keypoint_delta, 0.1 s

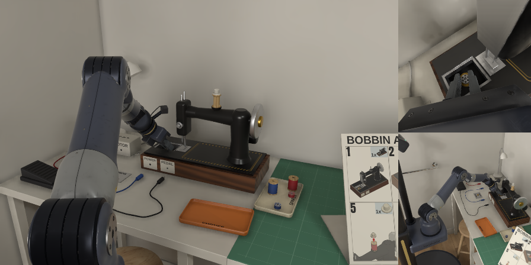R -116 501 1153, 46 75 48, 72 0 -69, 19. Base. Camera 561, 0 36 93, 100 0 0

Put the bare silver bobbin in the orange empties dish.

R500500500514500487487500513 B500500500
